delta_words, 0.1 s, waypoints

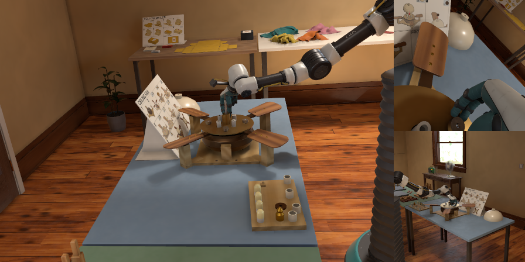R 75 632 1713, -5 100 -2, -26 0 96, 25, tips 15 26 124, 24 65 125, 6 67 125, -10 43 56, -22 42 51. Base. Camera 1524, -4 38 92, 100 9 0

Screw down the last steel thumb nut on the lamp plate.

R down 1 away 1 open 8t500497500i500506500m500504500r500498506l501498504 B499499500
